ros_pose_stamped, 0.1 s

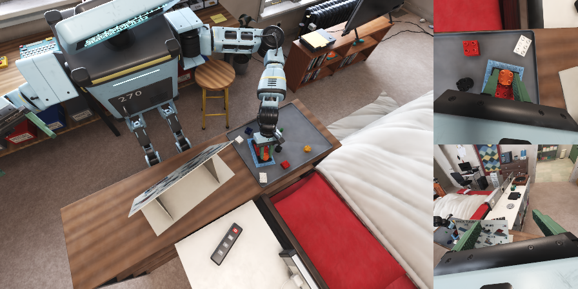R 387 -299 489, 86 39 -34, 42 -91 2, 110. L 530 380 56, 41 -12 -90, -29 -96 0, 30. Base. Camera 775 -24 896, -42 24 -87, 48 88 1
right_pose: {position: {x: 0.3873, y: -0.2990, z: 0.4894}, orientation: {x: -0.799, y: -0.183, z: -0.562, w: 0.114}}
right_gripper: {position: 0.1100}
left_pose: {position: {x: 0.5300, y: 0.3798, z: 0.0560}, orientation: {x: 0.965, y: -0.143, z: 0.216, w: 0.031}}
left_gripper: {position: 0.0297}
base: {forward: 0.0000, left: 0.0000, turn_left: 0.000}

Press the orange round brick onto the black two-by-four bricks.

left_pose: {position: {x: 0.5300, y: 0.3798, z: 0.0488}, orientation: {x: 0.965, y: -0.143, z: 0.216, w: 0.031}}
left_gripper: {position: 0.0000}
base: {forward: 0.0000, left: -0.0001, turn_left: 0.000}
